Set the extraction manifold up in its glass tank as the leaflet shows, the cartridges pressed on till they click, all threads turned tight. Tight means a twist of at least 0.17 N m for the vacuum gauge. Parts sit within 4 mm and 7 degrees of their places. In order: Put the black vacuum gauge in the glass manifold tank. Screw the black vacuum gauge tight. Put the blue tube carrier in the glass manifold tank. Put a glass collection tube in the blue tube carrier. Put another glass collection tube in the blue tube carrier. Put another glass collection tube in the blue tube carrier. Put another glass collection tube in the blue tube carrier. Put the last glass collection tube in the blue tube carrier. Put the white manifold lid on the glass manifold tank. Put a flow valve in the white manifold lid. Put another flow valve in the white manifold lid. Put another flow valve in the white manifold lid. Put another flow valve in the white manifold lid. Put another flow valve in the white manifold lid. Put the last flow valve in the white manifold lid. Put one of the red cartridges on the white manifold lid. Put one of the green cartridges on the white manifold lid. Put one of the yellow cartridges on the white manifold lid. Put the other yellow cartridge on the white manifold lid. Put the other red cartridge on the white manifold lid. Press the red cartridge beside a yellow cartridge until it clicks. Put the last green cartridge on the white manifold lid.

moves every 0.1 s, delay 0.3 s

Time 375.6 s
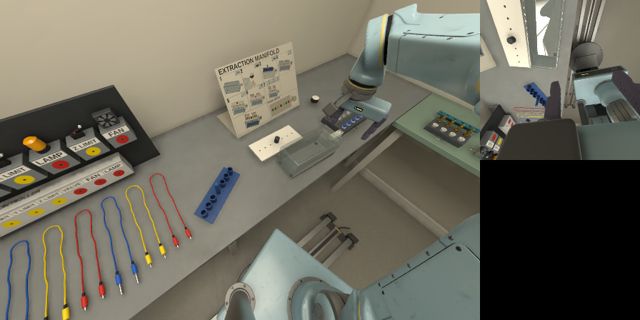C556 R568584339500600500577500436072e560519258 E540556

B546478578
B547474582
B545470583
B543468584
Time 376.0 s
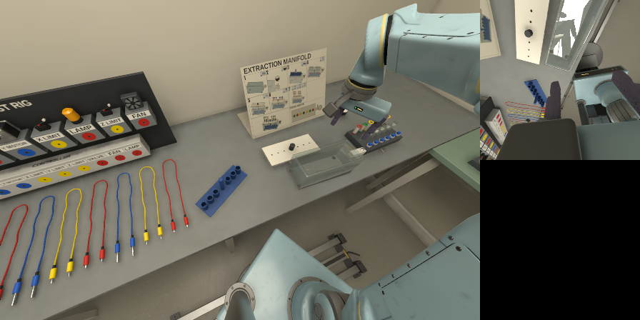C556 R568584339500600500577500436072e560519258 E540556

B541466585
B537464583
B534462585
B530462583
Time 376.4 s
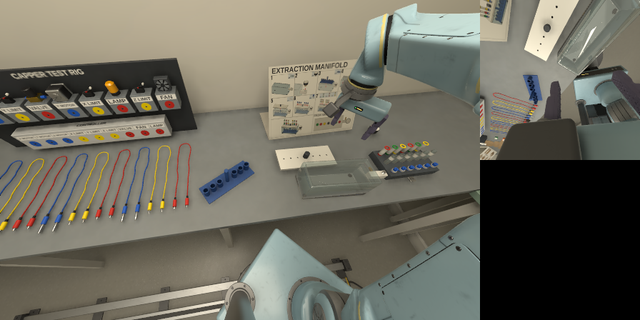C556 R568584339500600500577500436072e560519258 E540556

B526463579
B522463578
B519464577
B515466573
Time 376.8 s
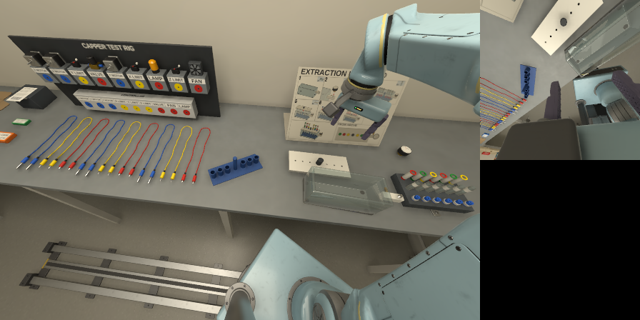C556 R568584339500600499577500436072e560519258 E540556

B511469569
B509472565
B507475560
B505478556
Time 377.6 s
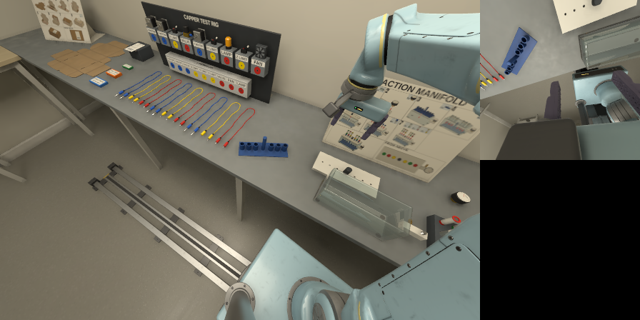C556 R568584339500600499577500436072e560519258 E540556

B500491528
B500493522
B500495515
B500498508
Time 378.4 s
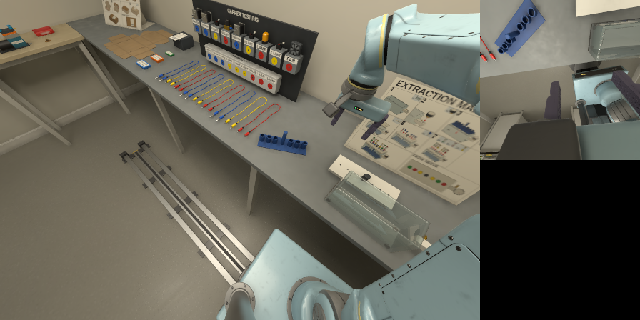C556 R568584339500600500577500436072e560519258 E540556

E485499
E459497
E425494
E394492
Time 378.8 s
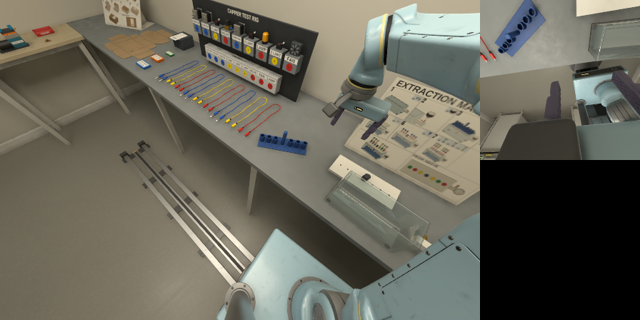C556 R567584339500600500577500437072e560519258 E539556

E373490
E366490
E373490
E395492
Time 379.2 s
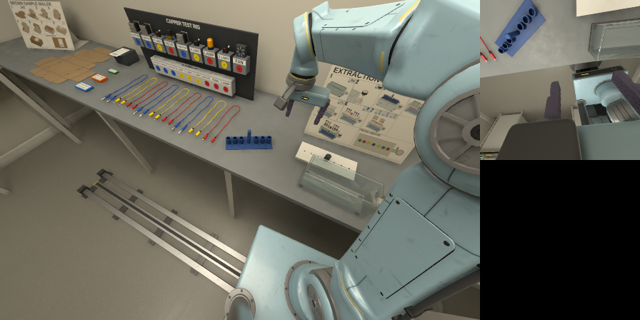C554 R530585354500600499594500465072e549519275 E521555

E428494
hold
hold
hold
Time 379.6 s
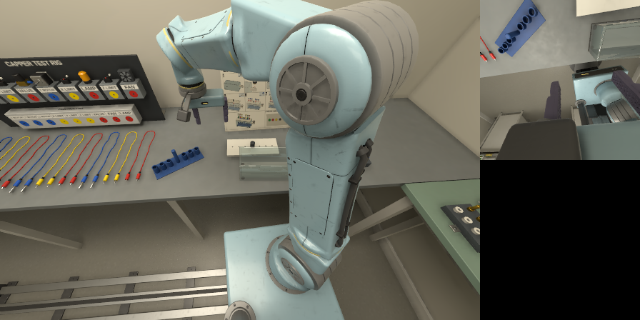C552 R464585351500600499599500517072e521520293 E490552

hold
hold
hold
hold
R509504505500498500480
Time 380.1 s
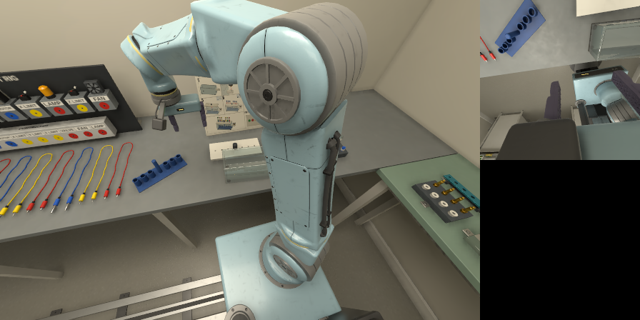C552 R454586347500600499597500526072e515520294 E485552

R519508511500496500500
R530512518500495500500
R537515523500493500500
R541517526500492500500
R542517526500492500500
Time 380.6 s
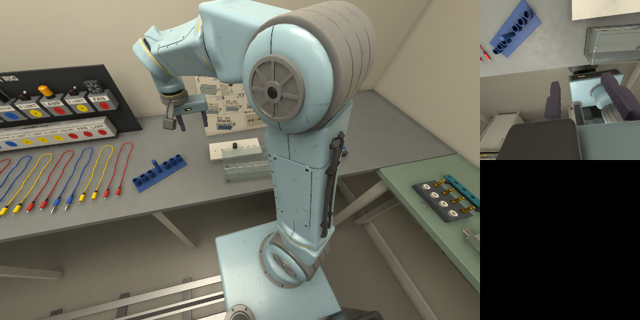C552 R459588351500600499595500530052e517520294 E485552

R544518527500492500500
R544518527500492500500
R543518527500492500500
R544518527501492499500
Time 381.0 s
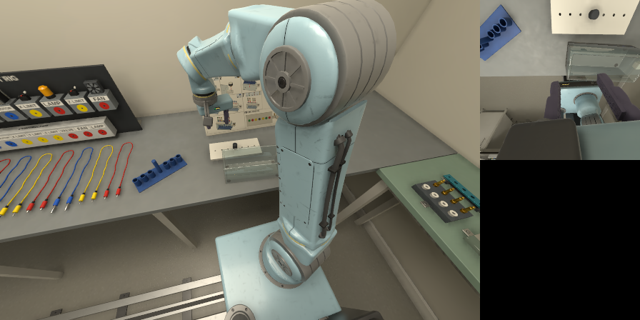C552 R477595362500600499591500541052e521519297 E485552

R543518527501492499500
R542517526500492500500
R543518527500492500500
R544517527500492500500
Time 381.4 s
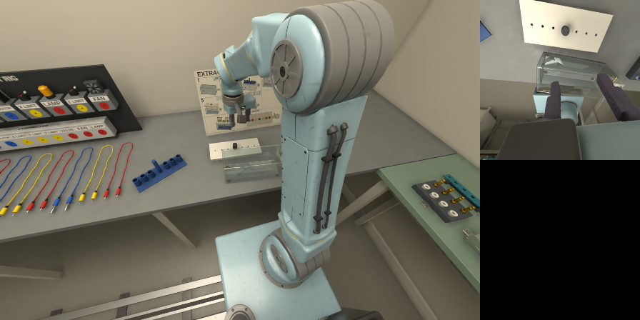C552 R497603374500600500585500552052e524520302 E485552

R543517527501492500500
R542517527501492500500
R543517527500492500500
R543518527500492500500
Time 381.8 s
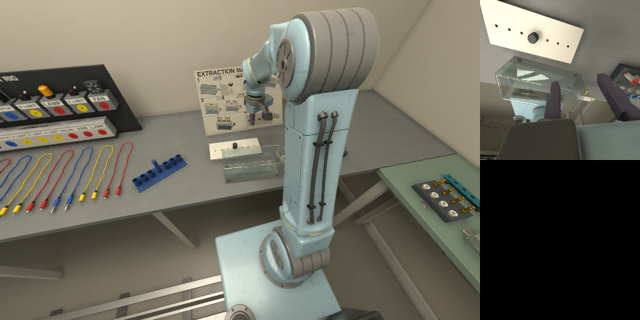C552 R516611386500600499578501562052e528523312 E485552

R543518527501492500500
R543518527501492499500
R543517527500492499500
R542517527500492500500
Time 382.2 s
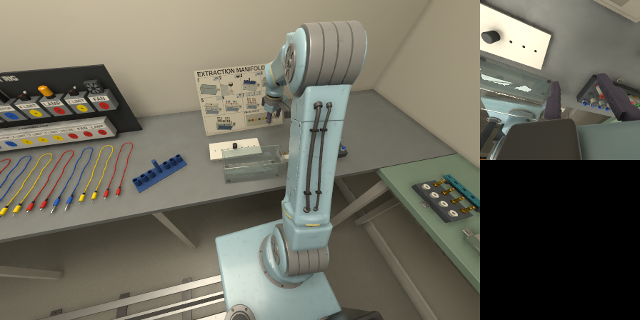C552 R535619398499600499570501572052e533529324 E485552

R543517527500493500500
R543517526500493500500
R542517526501492500500
R542518527501492500500
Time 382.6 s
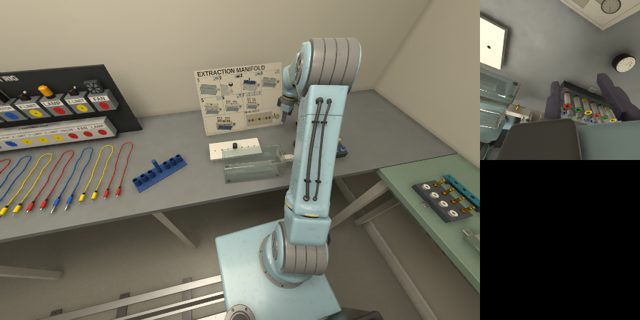C552 R554627410500600499560501580052e542537336 E485552

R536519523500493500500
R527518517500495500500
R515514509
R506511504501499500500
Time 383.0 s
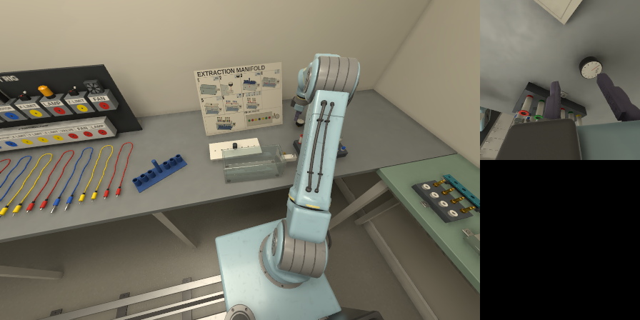C552 R572635422500600500550501586052e553549347 E485552

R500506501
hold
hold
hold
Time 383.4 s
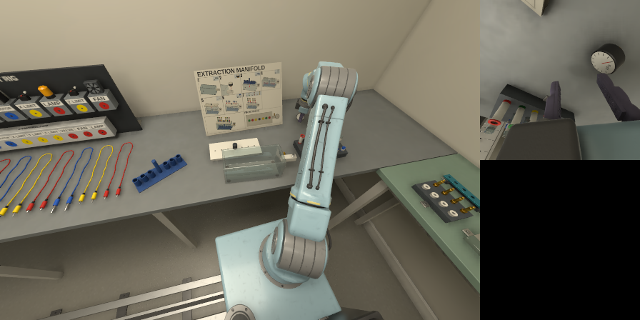C552 R578641426500600500547500588052e558556353 E485552

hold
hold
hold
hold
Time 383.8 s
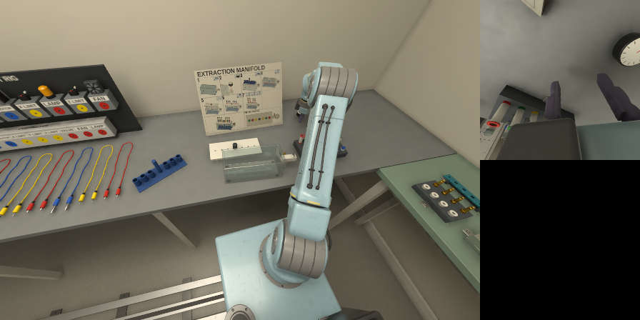C552 R578641425500600500547500588052e558556353 E485552

R504500507499493498500
R508500514498486496500
R510501520498480495500
R512500522498477495500
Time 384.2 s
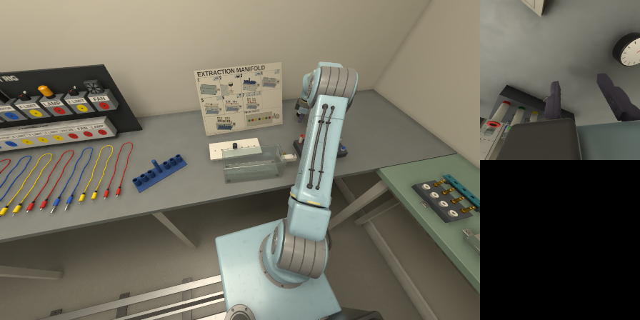C552 R578641426500600500546500589052e558556353 E485552

R513500524499477494500
R513501524500477494500
R511500523500478495500
R511500521500480495500
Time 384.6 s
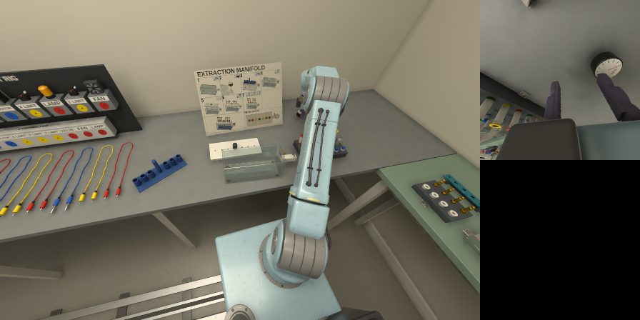C552 R583641435508600498517501599052e560565358 E485552

R508500515500485496500
R505500509501491497500
R503500505501496499500
R501500501
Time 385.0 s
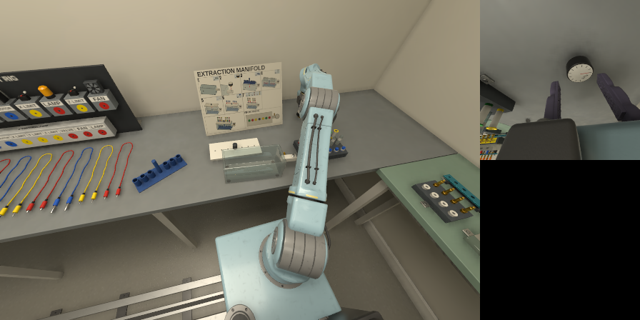C552 R587641444515599502485501599052e561575364 E485552

hold
hold
R499504500
R499509500
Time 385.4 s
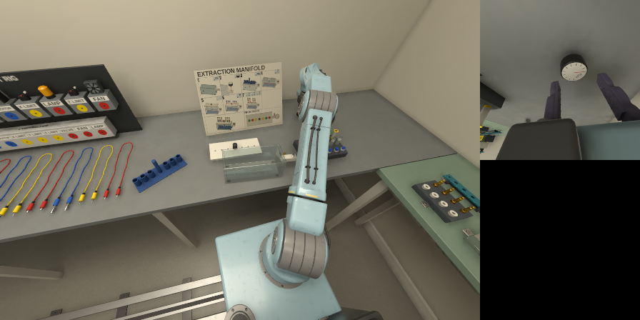C552 R588641446517599503479500598052e561578365 E485552

R499512500
R500512500
R500511500
R500509500
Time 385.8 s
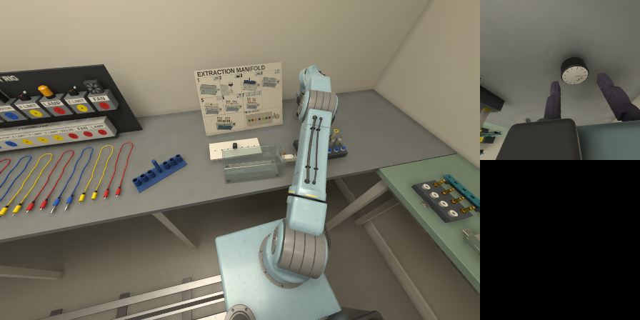C552 R588644446517599503479500598052e561578365 E485552

R499507501
R499505502
R499504502
R500503502
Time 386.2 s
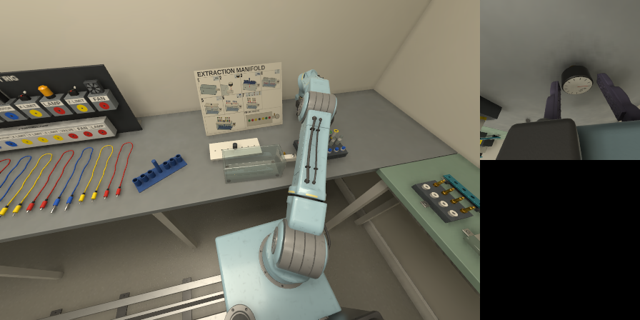C552 R588648446517599503480500598052e562580365 E485552

hold
hold
hold
R500500500500500500486
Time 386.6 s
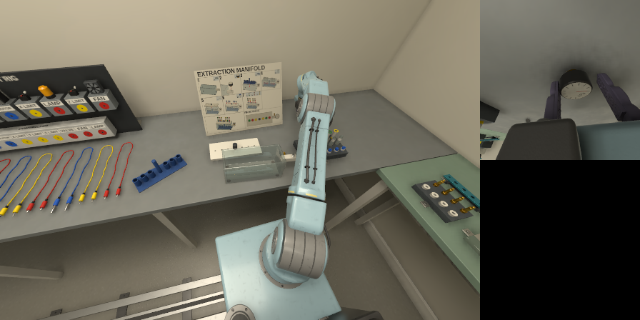C552 R588650446517599503480500598052e561582366 E485552

hold
hold
hold
R500500500500500500495
hold
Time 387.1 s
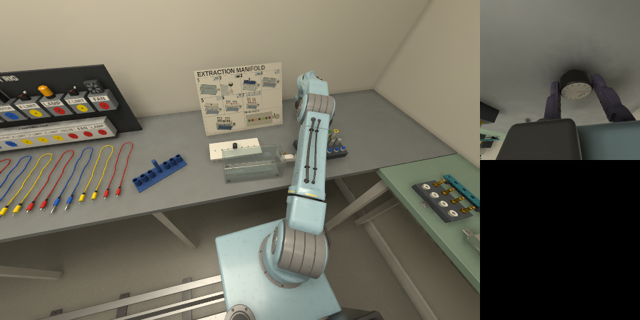C552 R588650446517599503480500598042e561582366 E485552

hold
hold
R499492497
R497484492500499500500
R493481481500498500500
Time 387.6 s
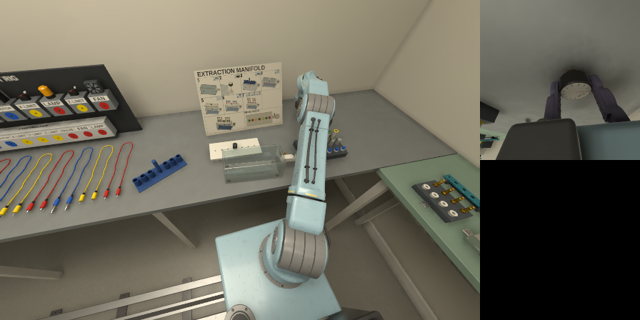C552 R588650446517599503480500598041e561582366 E485552

R490483471500497500500
R488484464500497500500
R486485459500496500500
R484485455500496500500
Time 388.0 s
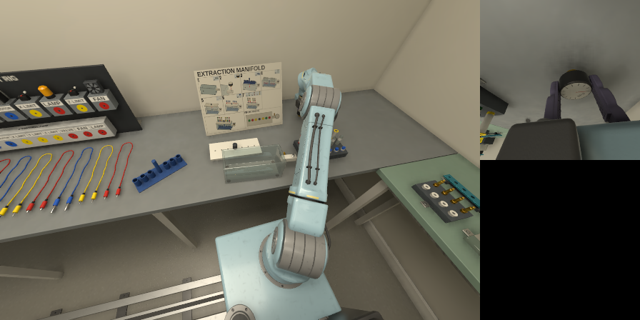C552 R586644441517599504478500597041e561574363 E485552

R484484454500496500500
R484484453499496500500
R484484453499496501500
R484485453499495501500
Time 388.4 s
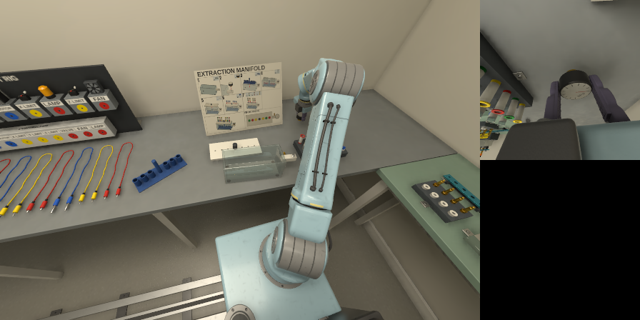C552 R580637423517598505472499596041e558552349 E485552

R484485453499495500500
R484484453500496500500
R484484453500496500500
R484485453499496500500
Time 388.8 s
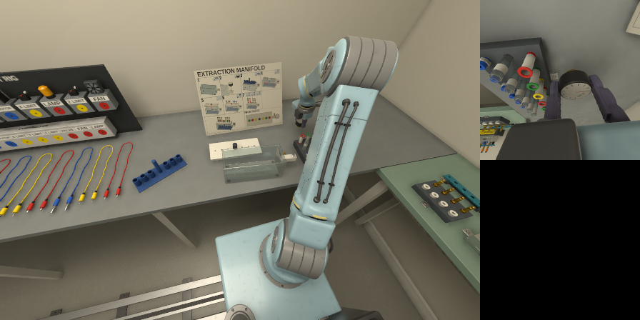C552 R573630402516599506465500594041e554536333 E485552

R484485454499496500500
R484486454500496500500
R484488452500496500500
R485492455499496500500
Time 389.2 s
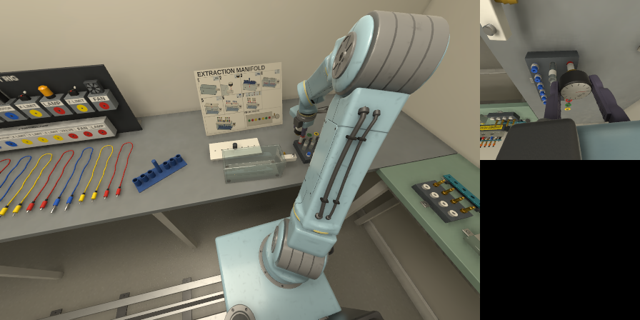C552 R566623382516599507459500591041e549524314 E485552

R488498464499496501500
R492504476
R496507487
R498508496
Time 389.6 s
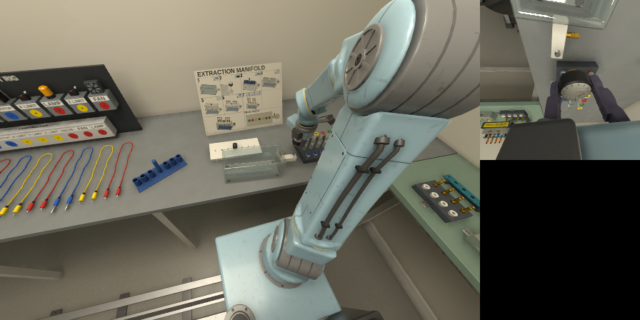C552 R560619362515599508454500589041e543518295 E485552

hold
hold
hold
R500500501
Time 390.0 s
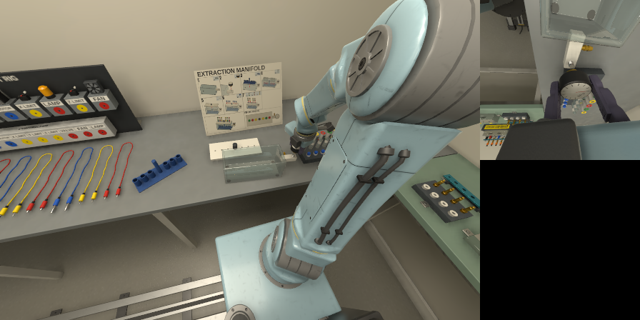C552 R558621357514599508452500588041e542517290 E485552

R501501502
R502502503
R502504502
R500505500
R500505500
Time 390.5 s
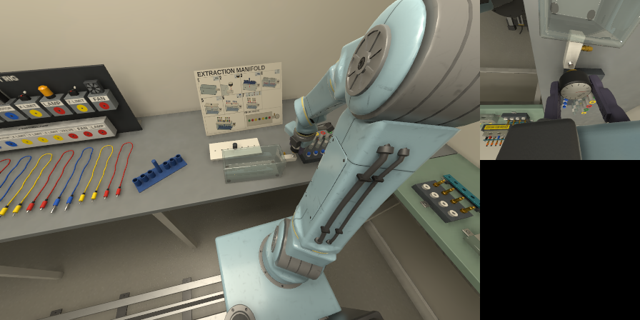C552 R558622357514599508452500588041e542517291 E485552

R500505500
R500506500
R500506500
R500505500
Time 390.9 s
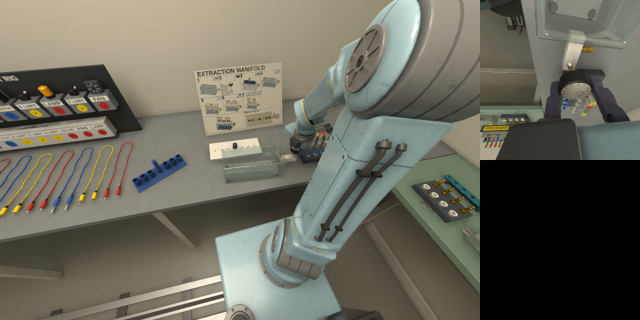C552 R558624358514599508452500588041e543517293 E485552

R500505500
R500506500
R500505500
R500504500
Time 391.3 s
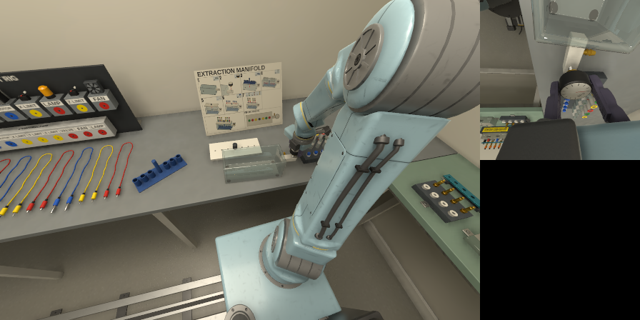C552 R558626358514599508453500588041e543518295 E485552

R500503500
R500500500
hold
hold
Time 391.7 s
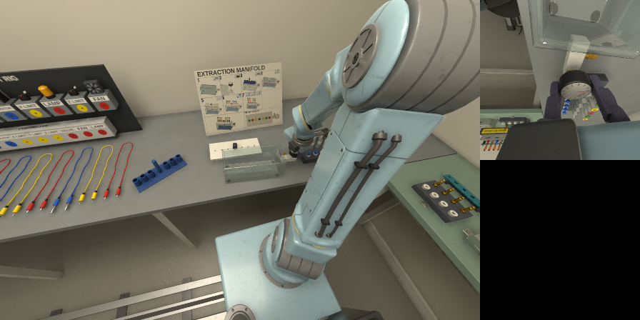C552 R558628358514599508452500588041e544518297 E485552

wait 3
R499500500500504500500
R498500499500510500500
R497500499500519500500
R495500499500527500500
R494500499500533500500
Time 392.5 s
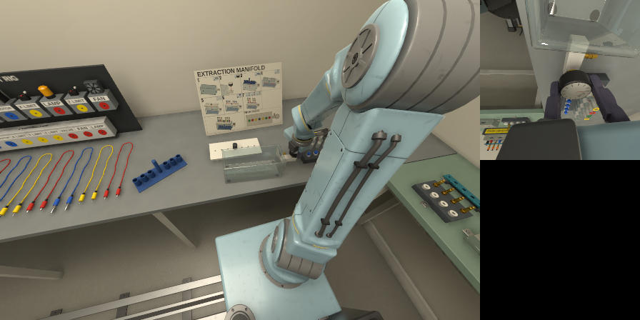C552 R558628358515599507456500590041e543518297 E485552

R493500500500538500500
R493500501500540500500
R493500502500540500500
R493500502500536500500
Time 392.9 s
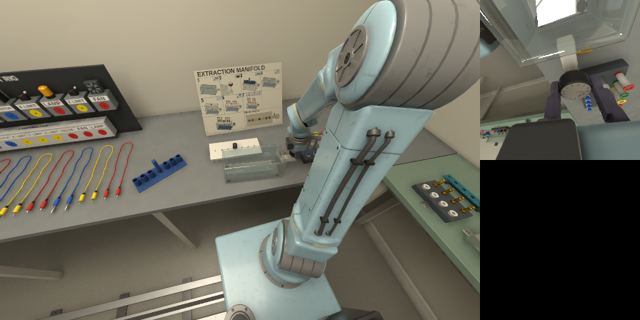C552 R556628357517599500498500600041e542519299 E485552

R495500503500530500500
R496500503500522500500
R497500502500514500500
R499500501500507500500
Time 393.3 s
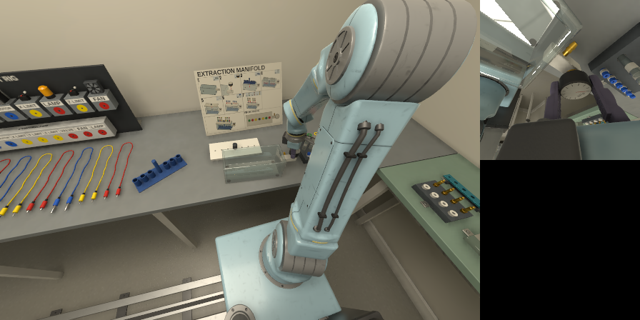C552 R553628357515599491552500586041e541520303 E485552

R499500501
hold
hold
R500500501500499500511
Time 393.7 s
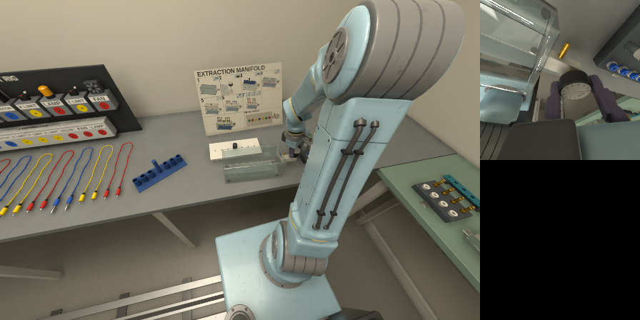C552 R552628358513599488567500575041e541520305 E485552

hold
hold
hold
R500500500500498500500
R500500498501494501500
